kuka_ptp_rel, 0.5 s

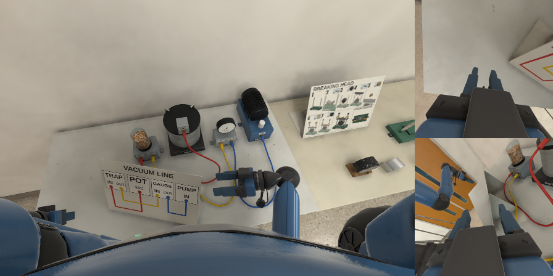R joints 12 -23 122 74 -102 -52, 294 -47 250, 4 96 -29, 84 -19 -51, 66. L joints 74 -6 115 14 -101 -60, 223 522 136, 26 4 -97, 17 -98 0, 28. Torso joints 838. Base. Camera 97 -2 897, 51 -2 -86, -3 -100 0

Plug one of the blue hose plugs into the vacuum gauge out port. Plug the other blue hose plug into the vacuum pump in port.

END
